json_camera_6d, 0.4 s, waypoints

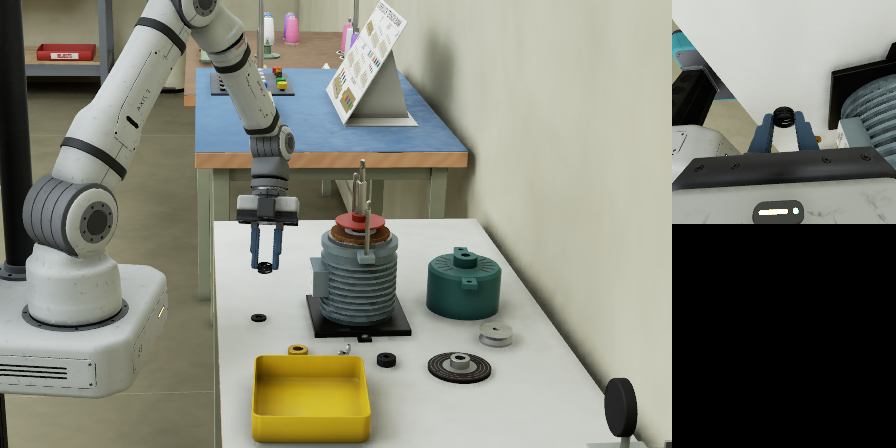R -130 71 2056, -5 99 -15, 100 4 -4, 27. Base. Camera 1531, 3 -95 -32
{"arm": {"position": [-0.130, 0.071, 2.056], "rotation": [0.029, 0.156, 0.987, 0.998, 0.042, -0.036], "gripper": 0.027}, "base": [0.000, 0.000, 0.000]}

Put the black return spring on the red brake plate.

{"arm": {"position": [-0.103, -0.042, 2.008], "rotation": [0.447, 0.215, 0.868, 0.853, 0.191, -0.486], "gripper": 0.016}, "base": [0.000, 0.000, 0.000]}
